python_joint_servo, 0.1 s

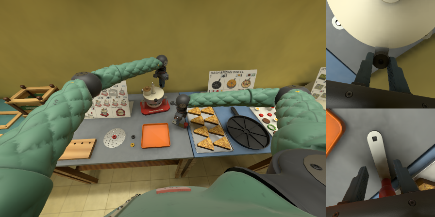R joints 66 59 -93 123 -115 77 22, 586 -262 58, 0 0 -100, 71 -71 0, 45. L joints 82 1 -92 60 -97 83 -2, 902 -202 175, 1 0 -100, 88 48 1, 25. Torso joints 782. Base. Head -14 47. Camera 144 -26 739, 65 -16 -74, -24 -97 0
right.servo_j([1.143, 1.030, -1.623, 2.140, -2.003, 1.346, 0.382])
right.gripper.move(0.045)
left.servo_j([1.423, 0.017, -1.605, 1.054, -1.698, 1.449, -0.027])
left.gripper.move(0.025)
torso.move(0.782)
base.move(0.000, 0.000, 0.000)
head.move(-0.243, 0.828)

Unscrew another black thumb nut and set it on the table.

right.servo_j([1.145, 1.031, -1.622, 2.142, -2.002, 1.347, 0.383])
left.servo_j([1.428, 0.019, -1.611, 1.060, -1.686, 1.455, 0.212])
left.gripper.move(0.000)
torso.move(0.780)
